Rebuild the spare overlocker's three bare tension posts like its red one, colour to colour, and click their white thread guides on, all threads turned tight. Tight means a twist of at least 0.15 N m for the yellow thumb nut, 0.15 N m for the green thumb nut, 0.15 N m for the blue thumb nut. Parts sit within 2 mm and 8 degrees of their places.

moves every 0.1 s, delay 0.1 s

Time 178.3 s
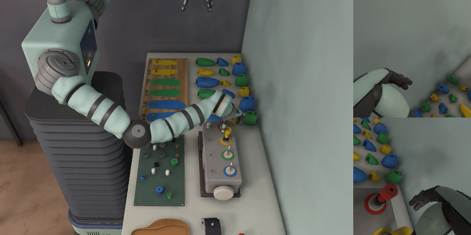C544 R555712463499600500583501556071t512495604i520578605m506578606e472671418 L521630539500600500400500502081t513510603i518411604m503410605e464600605

R512498508t499508501
R514498502t496510501
R512499494t494510501
R508499488t491508500
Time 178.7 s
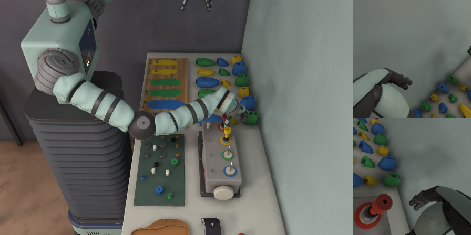C544 R560712466500600500583500556066t519499604i520578605m506578606e475669423 L520630539500600500400500502081t513510603i518411604m503410605e464600605

R501499485t491504500
R495499485500500499500t496499500
R489499488t499495500
R485498492t501492500
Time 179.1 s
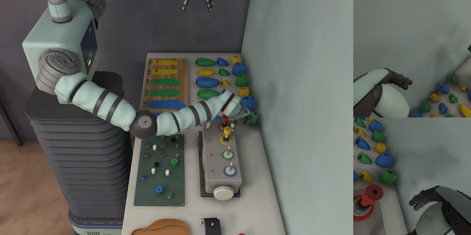C544 R561712461500600500583500556057t510509605i520578605m506578606e474670419 L521630539500600500400500502081t513510603i518411604m503410605e464600605

R484498499t503490499
R485498505t506490499
R489499511t508492499
R495498514t509496500
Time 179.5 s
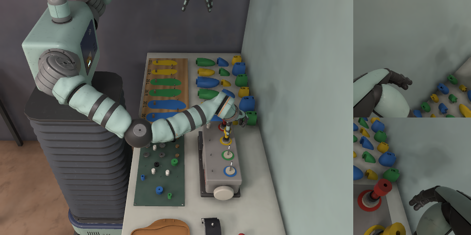C544 R556712460500600500583500556067t507498604i520578605m506578606e471672416 L521630538500600500400500502081t513510603i518411604m503410605e464600605

R502498515t508500501
R508499514t507503501
R512499509t503506501
R513499502t500508501
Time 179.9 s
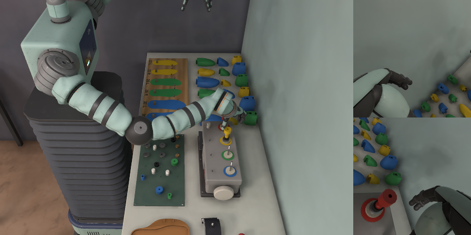C544 R557712465500600500583500556072t518493604i520578605m506578606e474671421 L520630539500600500400500502081t513510603i518411604m503410605e464600605

R511498495t496508501
R507499490t493507501
R501499486t492504500
R495499484t491501500
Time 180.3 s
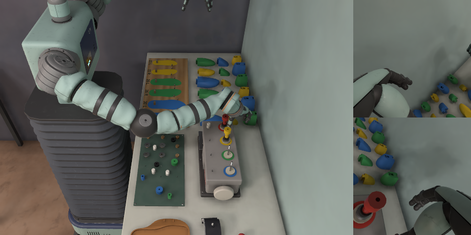C544 R562712464500600500583500556061t519504605i520578605m506578606e475669423 L521630539500600500400500502081t513510603i518411604m503410605e464600605

R489499486t491496499
R485500490t493491499
R483500497t498486499
R484499504500500500500t502486499
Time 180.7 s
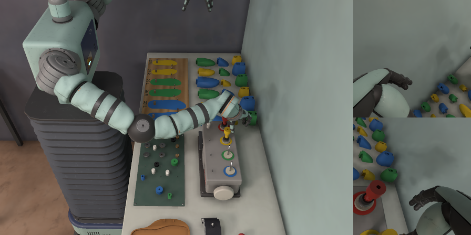C544 R559712459500600500583500556056t506509604i520578605m506578606e472671417 L521630539500600500400500502081t513510603i518411604m503410605e464600605

R488499510t506488500
R495498514t509493500
R502498515t509497501
R508499514t509502501
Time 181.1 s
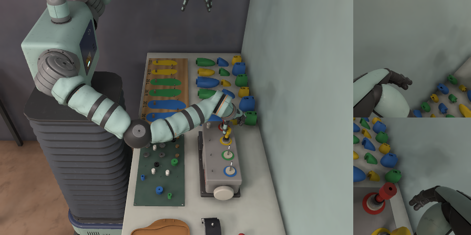C544 R555712462500600499583500556073t509493603i520578605m506578606e472672418 L520630538500600500400500502081t513510603i518411604m503410605e464600605

R512499509t506506501
R513499503t501509501
R511498495t497509501
R507499489t493508501
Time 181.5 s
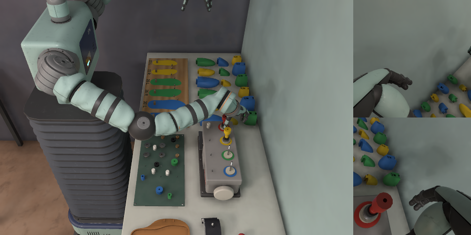C544 R560712466500600500583501556069t521497604i520578605m506578606e475670423 L521630539500600500400500502081t513510603i518411604m503410605e464600605

R501499486t491505501
R495499484t490501500
R489499486t491497499
R485500490t492491499
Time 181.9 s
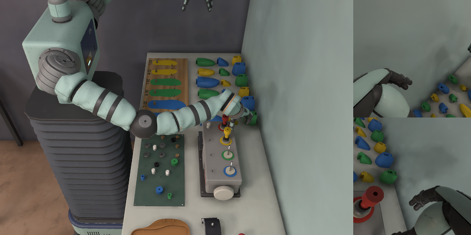C544 R561712461500600499583500556054t514511605i520578605m506578606e474670420 L521630539500600500400500502081t513510603i518411604m503410605e464600605

R483500496t497487499
R484499503t502485499
R488499510t506488499
R495498515t509492500
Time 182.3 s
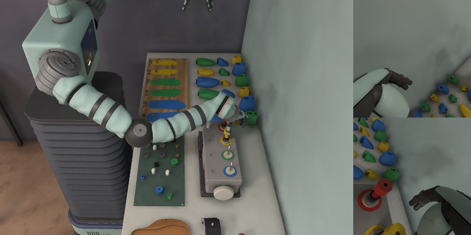C544 R556713460500600499583500556066t504500603i520578605m506578606e471672416 L521630538500600500400500502081t513510603i518411604m503410605e464600605

R502499515t509497501
R508499514t509501501
R512498509t506506501
R514499503t501509501
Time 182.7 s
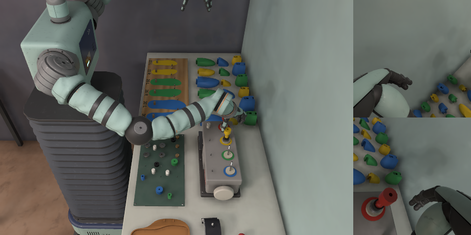C544 R557713465500600500583500556074t517491603i520578605m506578606e474671421 L520630539500600500400500502081t513510603i518411604m503410605e464600605

R512499495t497509501
R507499489t494507501
R500499486t491504501
R494499484t491501500
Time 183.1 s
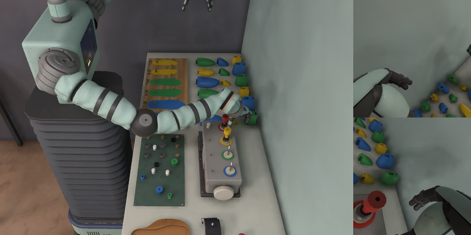C544 R562713464500600500583500556062t519503605i520578605m506578606e475669423 L521630540500600500400500502081t513510603i518411604m503410605e464600605

R489499486t491497499
R485500490t493491499
R483500496t498486499
R484499502t502485499
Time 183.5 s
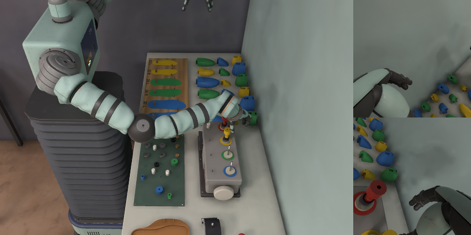C544 R559713459500600499583500556056t506509604i520578605m506578606e472671417 L521630539500600500400500502081t513510603i518411604m503410605e464600605

R489499504t507488499
Rt508493500
Rt506498501
Rt503503501
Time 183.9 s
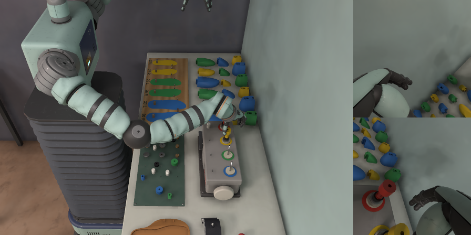C544 R555713460500600499583500556070t511495603i520578605m506578606e471672416 L520630539500600500400500502081t513510603i518411604m503410605e464600605

Rt501505501
Rt500506501
R498498502t500507501
R497498507t500507501
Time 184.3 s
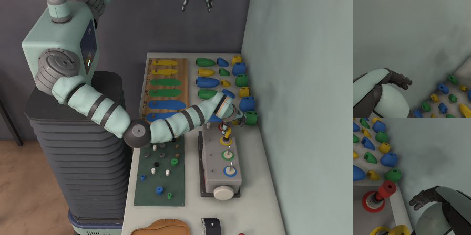C544 R555713460500600500583500556069t513496604i520578605m506578606e471672416 L521630539500600500400500502081t513510603i518411604m503410605e464600605

R499498511t501507501
R502499512t502508501
R506498511t501510501
R509498509t500511501
